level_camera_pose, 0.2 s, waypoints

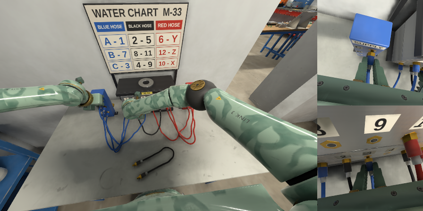R -87 524 415, 15 81 56, 96 -26 12, 14. L -318 419 385, -7 84 53, 99 0 12, 14. Base. Camera 580, 0 74 67, 100 0 0
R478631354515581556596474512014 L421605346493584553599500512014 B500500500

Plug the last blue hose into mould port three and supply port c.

R478631355515581557596474512000 L421605347493584553599500512000
